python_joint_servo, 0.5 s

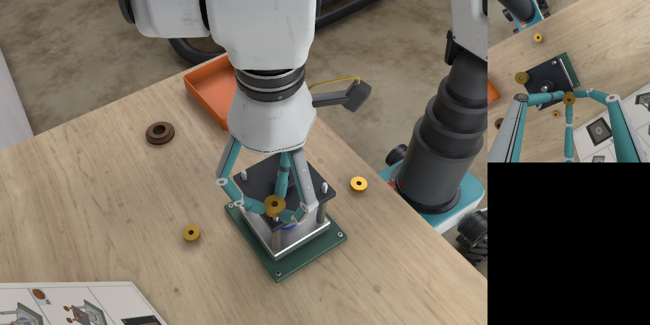R joints 109 0 -85 55 -83 101 -160, 604 135 147, 0 0 -100, 81 59 0, 22, tips 0 -17 198, 15 9 199, -15 9 199. Torso joints 258. Camera 750 373 594, -26 -56 -79, -86 51 -8
arm.servo_j([1.900, 0.006, -1.478, 0.959, -1.452, 1.764, -2.799])
arm.gripper.move(0.022)
arm.move_thumb(0.000, -0.017, 0.198)
arm.move_index(0.015, 0.009, 0.199)
arm.move_middle(-0.015, 0.009, 0.199)
torso.move(0.258)

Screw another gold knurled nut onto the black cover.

arm.servo_j([1.881, 0.012, -1.481, 0.974, -1.461, 1.750, -2.905])
arm.gripper.move(0.007)
arm.move_thumb(0.000, -0.004, 0.194)
arm.move_index(-0.004, -0.001, 0.191)
arm.move_middle(0.004, -0.001, 0.192)
